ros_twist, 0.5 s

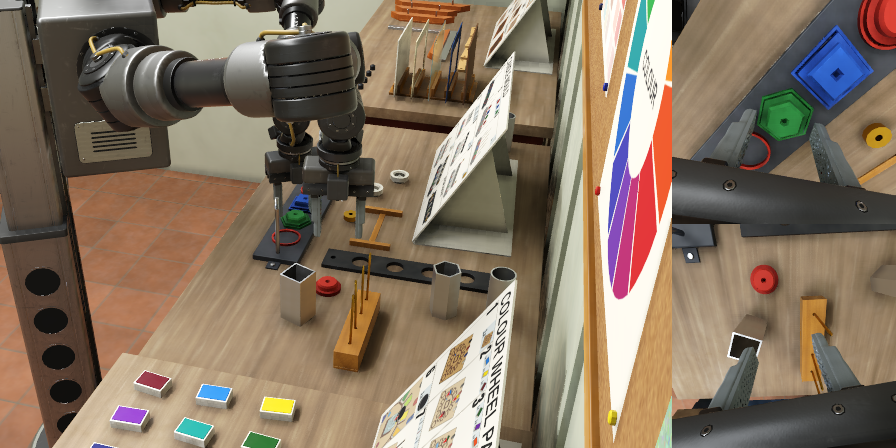R 379 -350 167, 0 0 -100, 94 -33 1, 56. L 373 -64 45, 0 -1 -100, 100 0 0, 56. Base. Camera 64 -1429 860, 24 82 -52, 96 -27 2

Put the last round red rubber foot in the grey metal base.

right_twist: {linear: {x: -0.002, y: 0.107, z: -0.181}, angular: {x: 0.00, y: -0.01, z: 0.12}}
right_gripper: {position: 0.056}
left_twist: {linear: {x: 0.004, y: 0.167, z: 0.095}, angular: {x: 0.00, y: 0.00, z: 0.00}}
left_gripper: {position: 0.056}
cmd_vel: {linear: {x: 0.000, y: 0.000}, angular: {z: 0.000}}
